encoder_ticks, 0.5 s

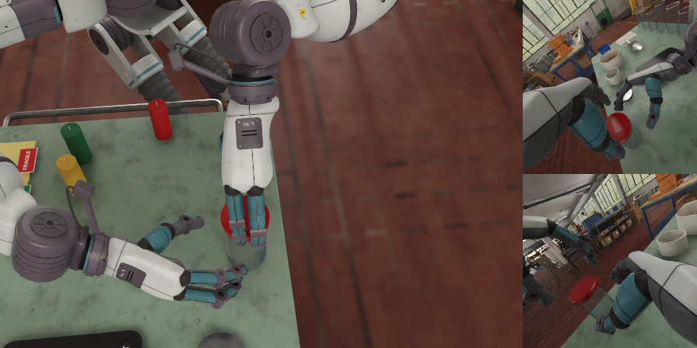R joints 117 111 -93 119 152 -30 -1, 549 -471 92, 19 86 -47, 98 -21 0, 93, tips 22 2 153, 30 116 155, 6 115 154. L joints 143 -6 -87 95 76 -70 62, 560 -412 176, -1 0 -100, -71 71 1, 98, tips 22 0 154, 30 -117 155, 6 -119 155. Torso joints 291. Camera 833 -713 845, -35 44 -83, 77 63 1
3382,3313,988,3401,3772,1705,2040,93,22,2,153,30,116,155,6,115,154,3680,1978,1055,3124,2911,1253,2755,98,22,0,154,30,-117,155,6,-119,155,291

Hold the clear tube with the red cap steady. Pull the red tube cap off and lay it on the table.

3392,3281,933,3446,3739,1793,2050,86,22,5,153,30,114,155,6,111,154,3654,1975,1031,3137,2875,1268,2776,83,22,-13,155,30,-107,155,6,-112,154,290
